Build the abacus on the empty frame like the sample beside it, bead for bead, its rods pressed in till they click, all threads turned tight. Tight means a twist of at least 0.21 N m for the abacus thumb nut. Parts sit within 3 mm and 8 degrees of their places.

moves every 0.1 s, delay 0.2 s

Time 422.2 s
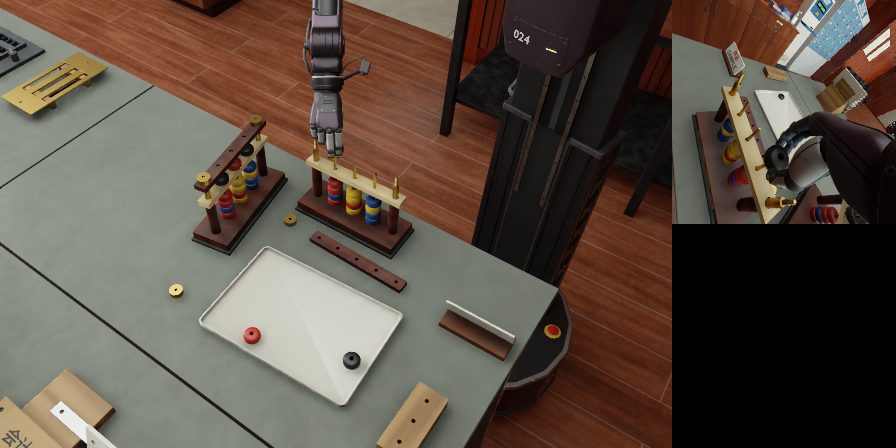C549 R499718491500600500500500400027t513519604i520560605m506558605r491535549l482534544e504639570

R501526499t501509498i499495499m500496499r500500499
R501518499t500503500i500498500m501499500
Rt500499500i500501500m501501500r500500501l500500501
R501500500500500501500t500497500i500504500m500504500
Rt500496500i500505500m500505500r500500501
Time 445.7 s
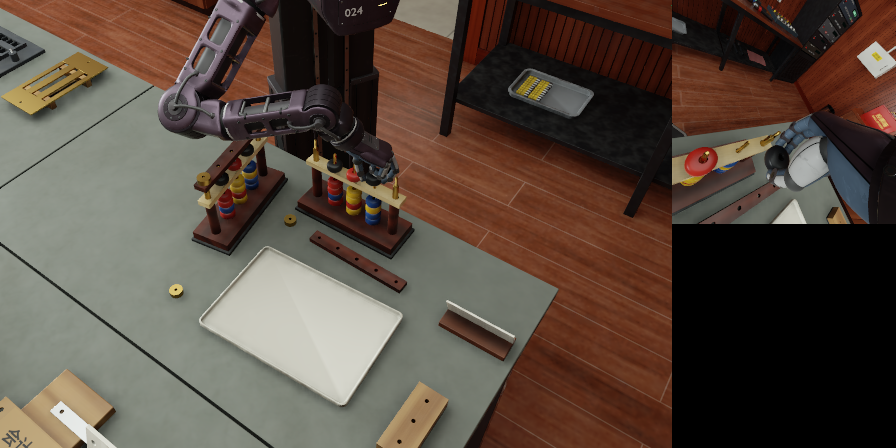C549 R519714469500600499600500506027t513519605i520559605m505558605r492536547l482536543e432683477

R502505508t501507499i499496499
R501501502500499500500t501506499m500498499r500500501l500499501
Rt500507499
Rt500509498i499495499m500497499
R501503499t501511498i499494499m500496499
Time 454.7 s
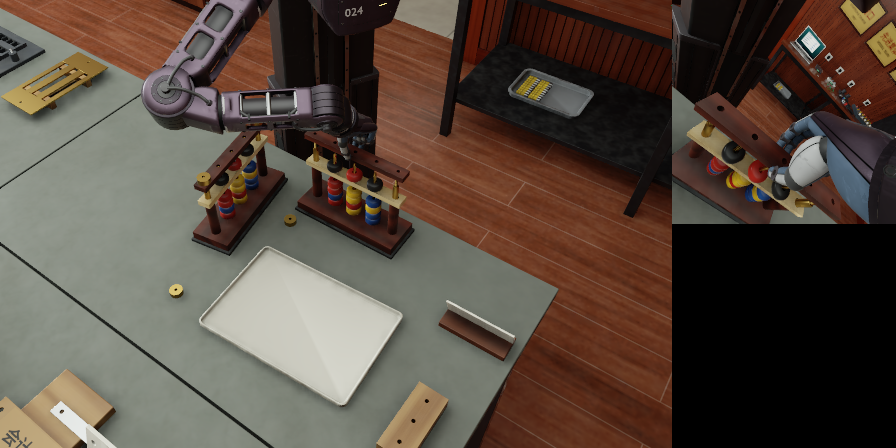C549 R508715485503600498558500581022t512522604i520557605m506557605r491535547l482535543e431666465

hold
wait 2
R501500501
R501501501
R501502501
R501504500t504528489m499485493r500501500
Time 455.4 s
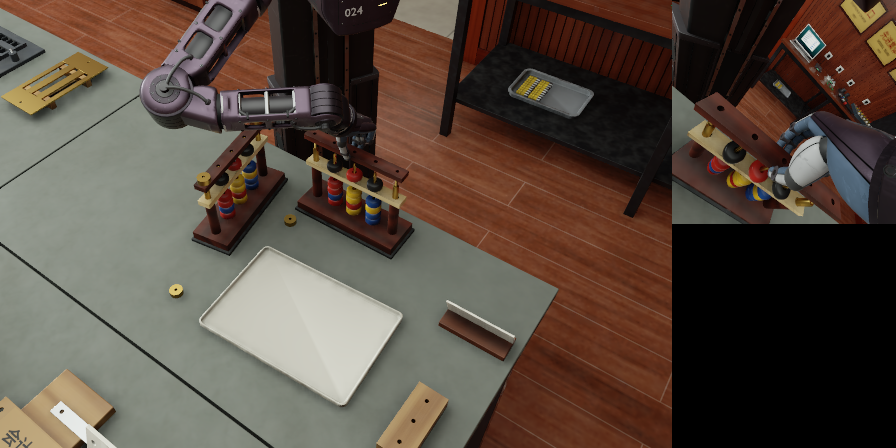C549 R508715485503600498559500581022t512522604i520557605m506557605r491535547l482535543e430666465

R501505500
R501505501
R501505501
R501505501
R500505501
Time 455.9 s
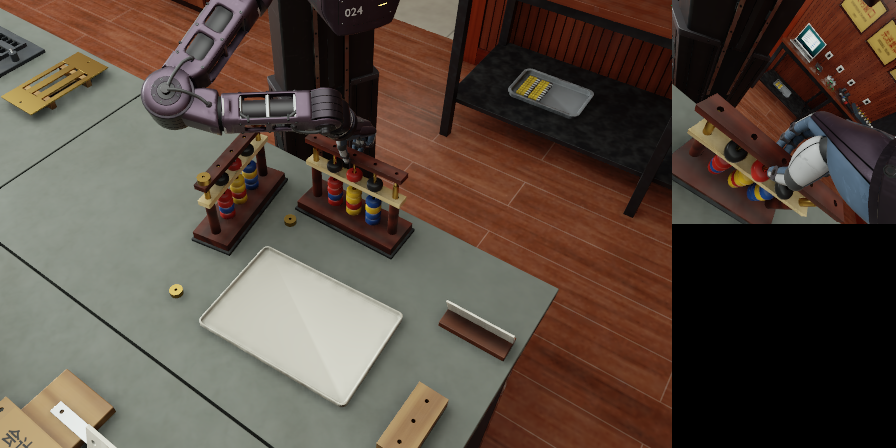C549 R508717485503600498559500581022t513522604i520557605m505557605r491536547l482535543e430667465

R500506500
R501506500
R501505501
R501505501
R501505500
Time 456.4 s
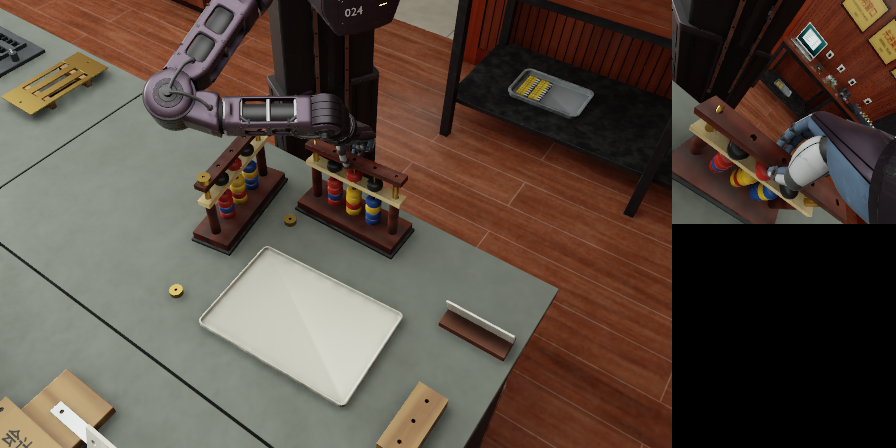C549 R508720485503600498558500581022t513522604i520557605m505557605r491536547l482535543e431668466

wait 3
R501500501t501515496i499492498m500492498
Rt499500500i500499500m500499500
Rt500498500i500502500m500502500
Rt500497500i500504500m500504500
Rt500495500i500507500m500506500r500500501l500500501
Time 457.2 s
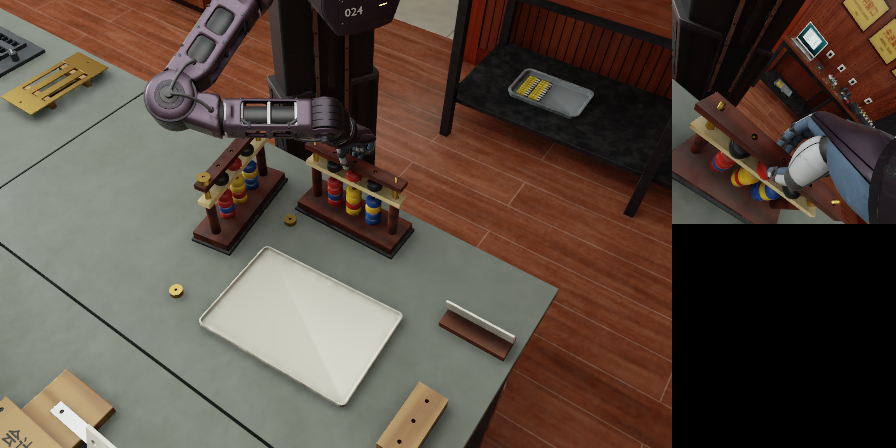C549 R508722485503600498559500581024t513521604i520557605m506557605r491536547l482535543e431669466

Rt500495500m500505500r500499504l500499503
Rt500497500i500502500m500502500r500499503
Rr500499505l501499504
R500495501r500500503l500500503
R500487501r500501503
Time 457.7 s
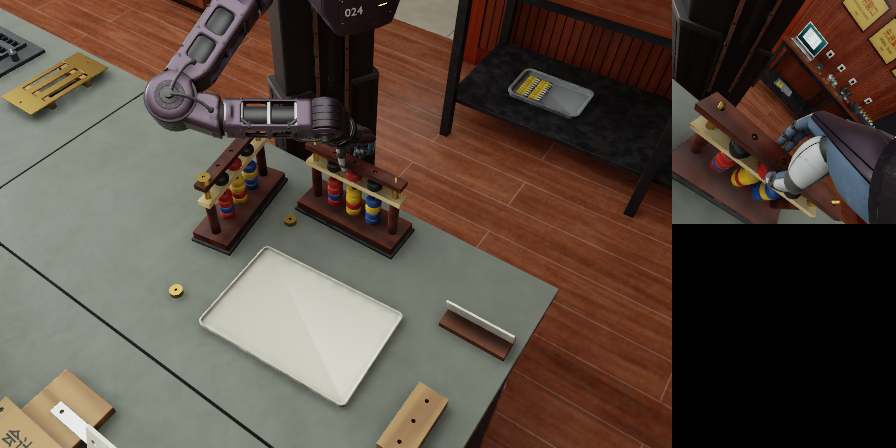C549 R508722485503600498559500581036t512515604i520564605m506563605r491535550l482534546e431669466

R500479499t500498500i500502500m500503500r500500502l500500501
R498474496l500500501
R491477487m500502500
R482486475r500499501
R477494468
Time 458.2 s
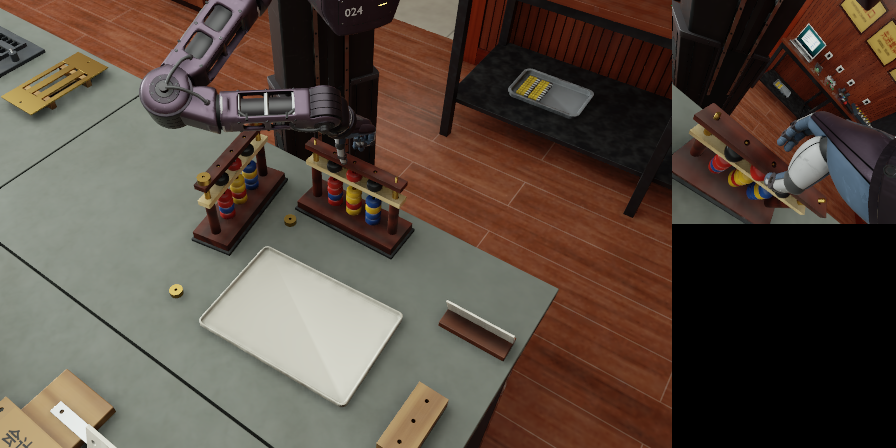C549 R507714484503600497559500581039t512514604i520565605m506565605r492535554l482534549e430665465

R478498470
R485499479l501499501
R494500490
hold
R501500501
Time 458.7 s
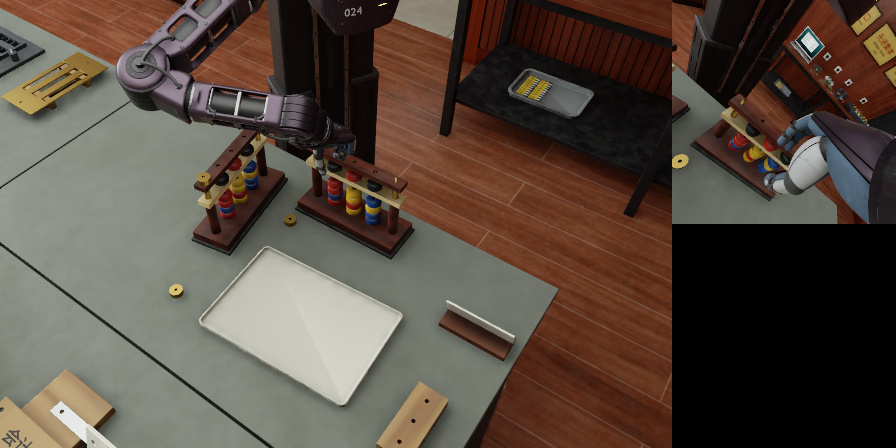C549 R497710471503600498559500581040t512513604i520565605m506566605r492534555l482534549e422657467

hold
R501500500
R502500496499501499500
R505501490498503498500
R507502482497506498500e502505500
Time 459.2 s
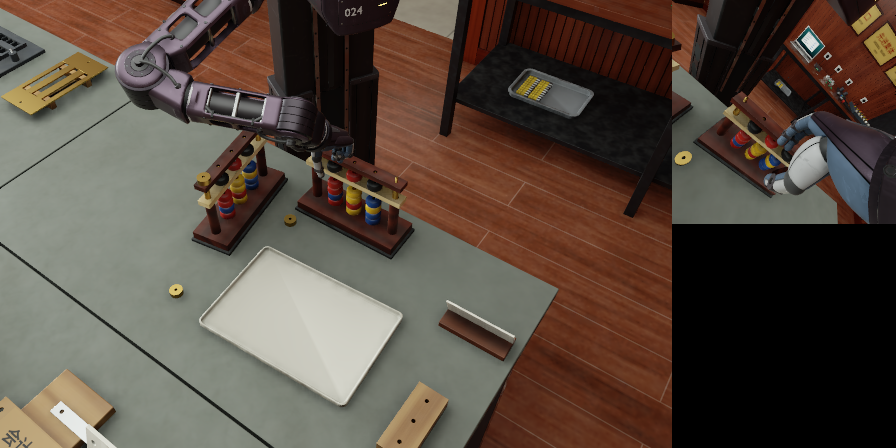C549 R497710469503600498559500581040t512513604i520565605m506566605r492534555l482533550e422657468

R509502473496508497500e503510501
R510503465496511495500e503513503
R508503459495513494500e503515505
R504504454495516494500e503518507
R498506450495519494500e503520509
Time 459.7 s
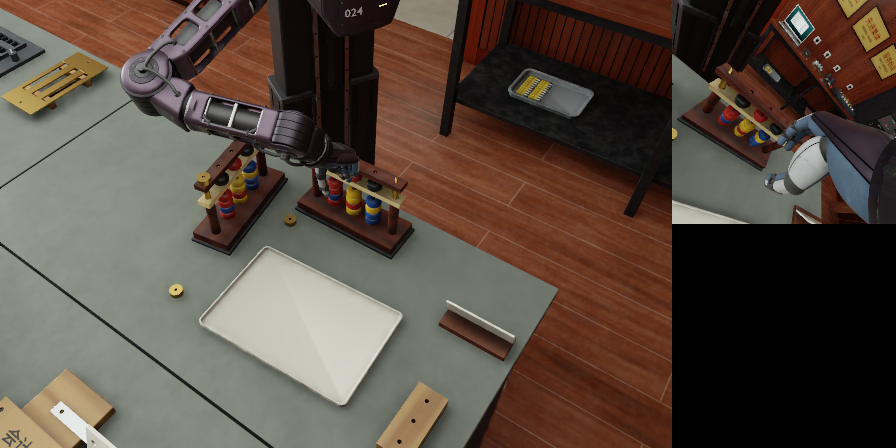C549 R501711456509599491570500572040t512513604i520565605m506566605r492534555l482533550e423661468

R490508446496522494500e503522512
R479511447497525495500e502523515
R467517450499528495500e500524518
R454522455501529496500e499524522
R442528463503530497500e498523525
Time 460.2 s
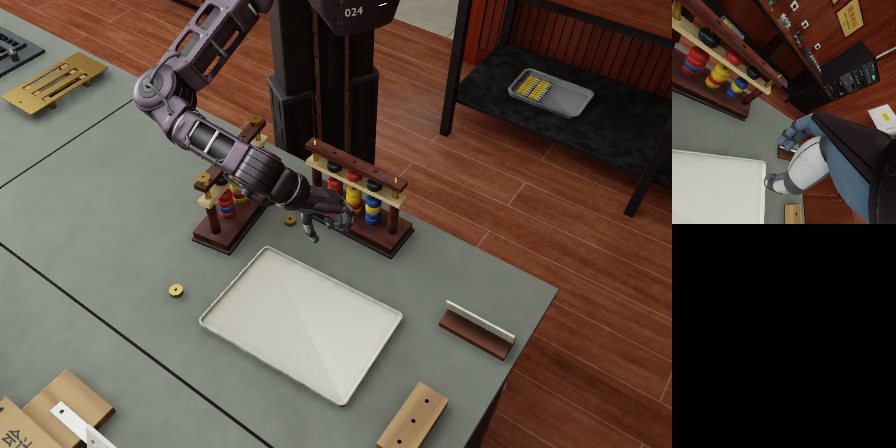C549 R493717426513597481593494536040t512513604i520565605m506566605r492534555l482533550e425674475

R433533475504531499500e496521527
R426538488505531500500e495519529
R422540501507530501500e495516530
R422540513508529501500e495513530
R426537522508526502500e495511529
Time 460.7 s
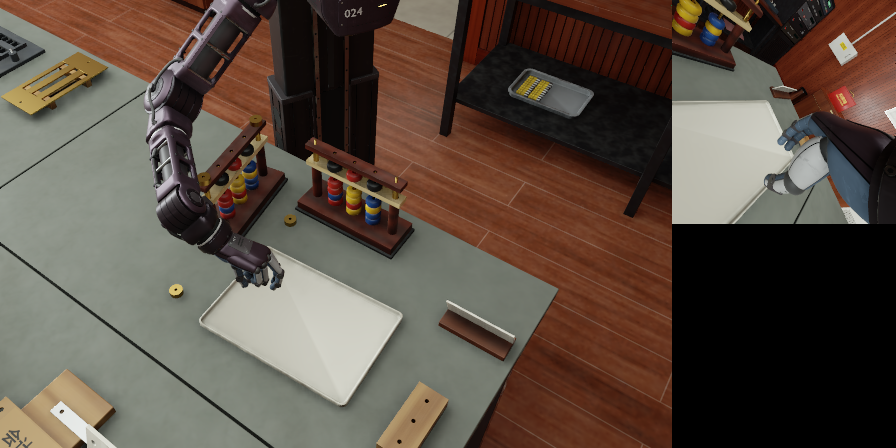C549 R461732414508598483599490486040t512513604i520565605m506566605r492534555l482533550e424683485

R433534529508523502500e495508526
R443529531508520502500e495506523
R453523530507517502500e496504519
R466516524505512502500e497503514
R479510517503508502500e498501509
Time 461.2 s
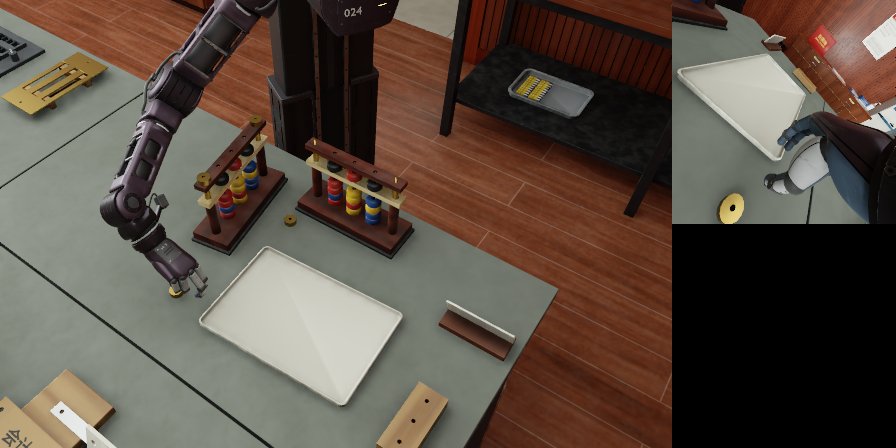C549 R423751430502600497582497443040t512513604i520565605m506566605r492534555l482533550e422689502

R490505508e499500504
hold
R501500500
hold
hold
hold
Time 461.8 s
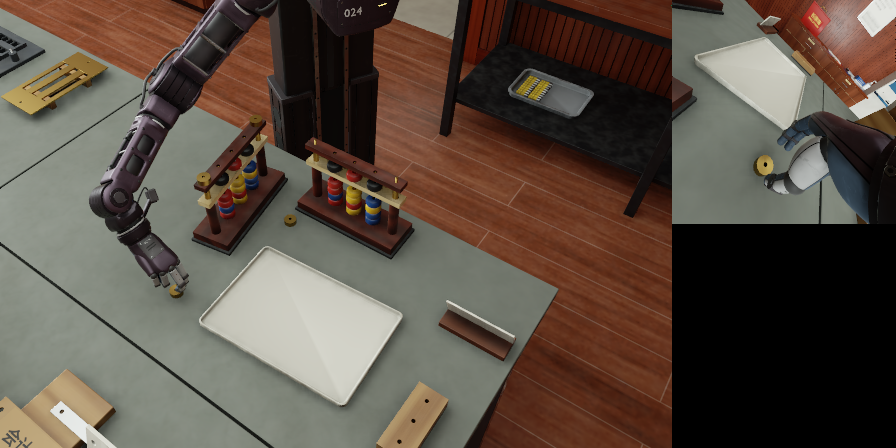C549 R417754434500600500578500438040t512513604i520565605m506566605r492534555l482533550e421689504

hold
R502499500
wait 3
R502509501
R502518501t500506500i500494500m500494500
R502521501t501502500i500499500m500498500
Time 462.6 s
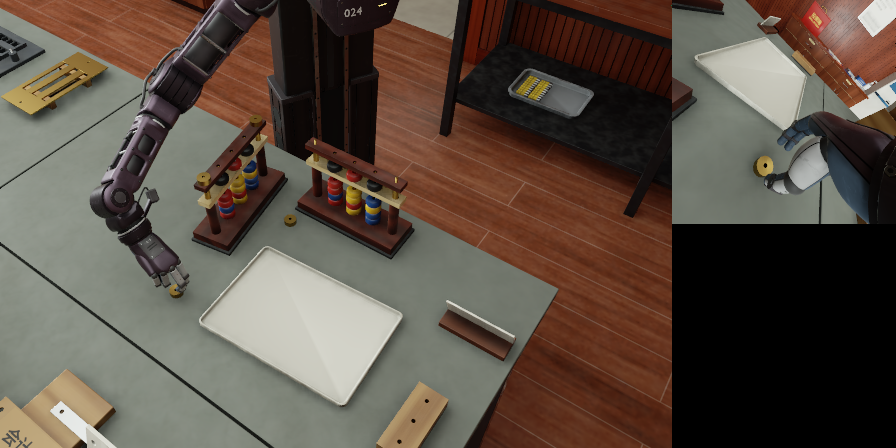C549 R417754434500600500578500438040t512513604i520565605m506566605r492534555l482533550e421689504

R501518500t501508499i500497500m500497499r500500499l500500499
R501511500t500504500i500495500m500495500r500500501l501500500
Rt500504500i500495500m500496500r500500501l500500501
Rt500503500i500495500m500496500l500500501
R501499501t500504500i500496500m500496500
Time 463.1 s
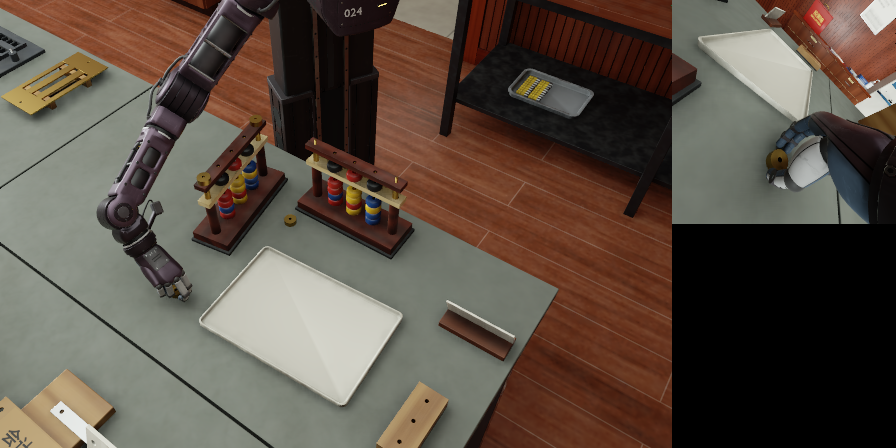C549 R418763434500600500578500438027t513520604i520559605m506560605r492534556l482533550e425691500

Rt500502500i500499500m500499500r500500499
Rt500508498i500496499m500497499r500500498l500500498
R501497500t501513496i499494498m499494498r500500497
R502488500t501515496i499493498l501500498
R505477499t501515496i499492498m500492497r500500497l501500498
